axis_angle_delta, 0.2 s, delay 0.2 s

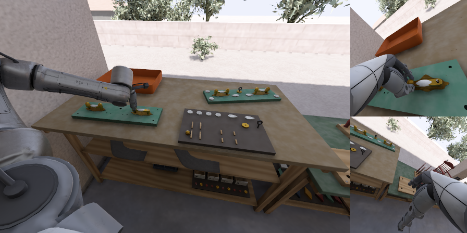R 501 -451 254, 0 0 -100, 100 0 0, 104, tips 9 -10 133, 25 112 135, 7 113 135, -11 113 131. L 548 531 62, -1 1 -100, -68 -73 0, 10, tips 16 -37 134, 26 -63 135, 6 -63 135, -11 -45 61. Base. Head 29 39. Camera 128 42 483, 68 38 -63, 49 -87 0

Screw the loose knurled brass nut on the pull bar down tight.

right position: 0.0 0.0 0.0
left position: 0.0 0.0 0.0; rotation: -0.01 0.00 -1.00 26.5; gripper: 0.0; thumb: 0.3 -2.9 -1.2; index: -0.4 1.6 -0.7; middle: 0.0 1.2 -0.6; ring: 0.0 -0.2 -0.1
base: 0.0 0.0 0.0
head: -0.1 0.0
